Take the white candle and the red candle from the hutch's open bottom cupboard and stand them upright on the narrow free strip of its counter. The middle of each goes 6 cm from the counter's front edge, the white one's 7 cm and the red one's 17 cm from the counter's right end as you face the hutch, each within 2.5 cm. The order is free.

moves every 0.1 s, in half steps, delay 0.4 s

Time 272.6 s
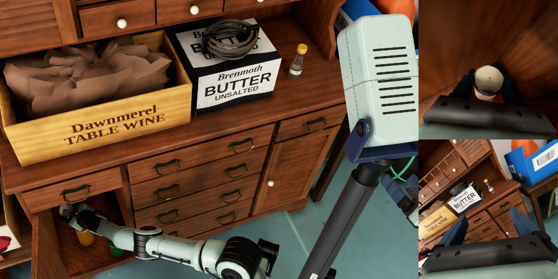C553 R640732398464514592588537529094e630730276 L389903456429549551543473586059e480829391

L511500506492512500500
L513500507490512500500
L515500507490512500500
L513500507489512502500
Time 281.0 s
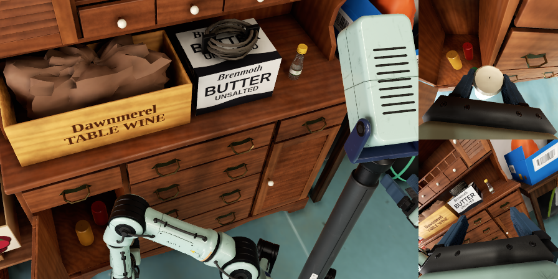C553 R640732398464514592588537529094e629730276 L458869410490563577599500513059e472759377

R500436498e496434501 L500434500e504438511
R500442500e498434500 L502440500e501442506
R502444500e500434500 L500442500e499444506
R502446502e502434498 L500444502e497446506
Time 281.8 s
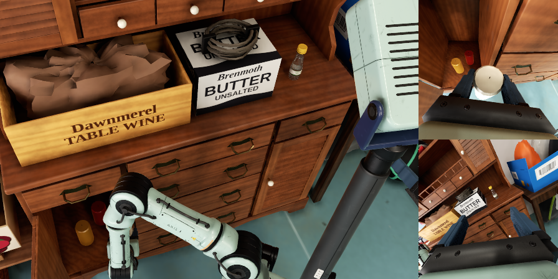C553 R640713397464514592588537529094e626711277 L458850410490563577599500513059e474741383

R502454502e500440502 L500450498e500454510
R502462502e502442500 L500460500e496462511
Re502460500 Le496480511
L500488500
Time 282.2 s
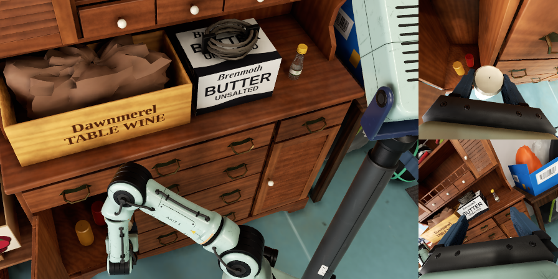C553 R640704397464514592588537529094e626700277 L458842410490563577599500513059e474733384

R500498500
hold
hold
hold
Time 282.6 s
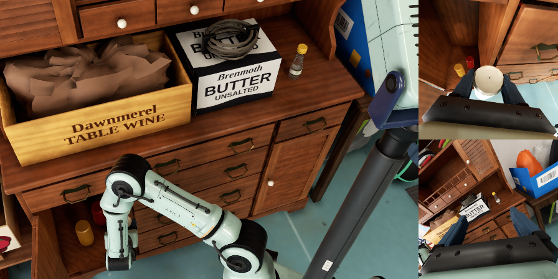C553 R641698398464514592588537529094e627691277 L458835410490563577599500513059e473726386

L516480501500506500500
L532460502500516500500
L554434506500526500500
L569416509500536500500
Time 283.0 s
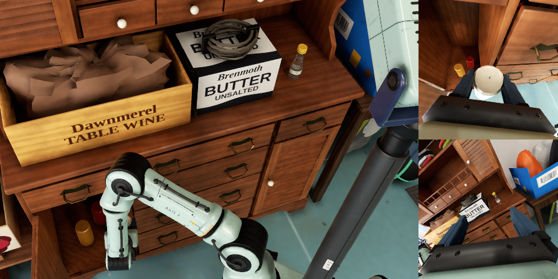C553 R640698398464514592588537529094e627690277 L458835410490563577599500513059e473726386

L583400514500542500500
L593390514500548500500
L597386515502550500500
L601384518502552500500
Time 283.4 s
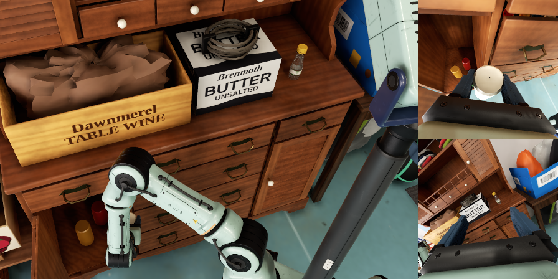C553 R640698398464514592588537529094e626690277 L465826411499563577600500501059e478718387

L602386520502552500500
L602386520502552500500
L604388522502552500500
L603390524502550498500
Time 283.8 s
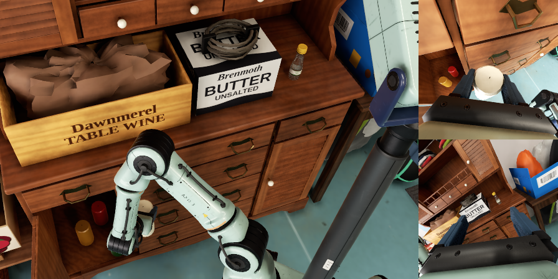C553 R640698398464514592588537529094e626690277 L478811413517564575598500478059e487706389

L604392528502552498500
L604394528502550498500
L608396533502552498500
L607398535502550498500
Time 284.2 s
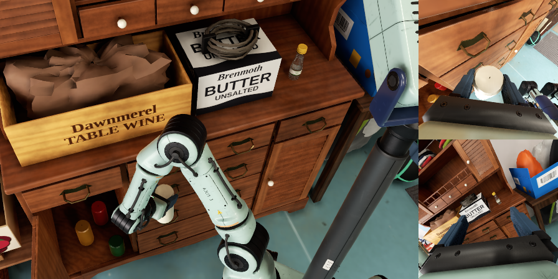C553 R640698398464514592588537529094e626690277 L494793417538563568587500451059e504691388

L608402539502550498500
L608404543502548498500e578478464
L609410548503546496500
L610412552503546496500
